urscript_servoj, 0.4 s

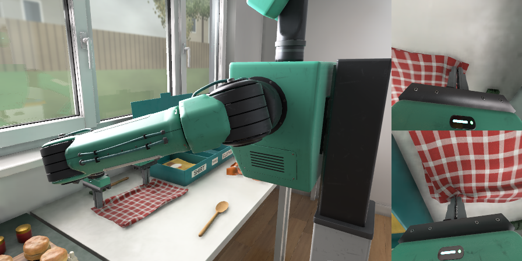R joints 75 16 -97 67 80 -74 54, 676 -66 26, 0 0 -100, 0 100 0, 3. L joints 72 28 -92 72 78 -74 -45, 683 183 21, 1 -1 -100, 100 -1 1, 4. Torso joints 690. Base. Camera -148 732 543, 55 -80 -24, -82 -57 0
servoj([1.3017, 0.2779, -1.6998, 1.1760, 1.3941, -1.2836, 0.9424]) # right
rq_move(247) # right
servoj([1.2490, 0.4951, -1.6098, 1.2489, 1.3535, -1.2892, -0.7926]) # left
rq_move(247) # left
set_torso([0.690])
set_base([0.000, 0.000, 0.0000])

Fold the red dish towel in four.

servoj([1.2988, 0.2876, -1.6983, 1.1762, 1.3944, -1.2824, 0.9328]) # right
rq_move(223) # right
servoj([1.2507, 0.4878, -1.6104, 1.2362, 1.3536, -1.2944, -0.7978]) # left
rq_move(205) # left
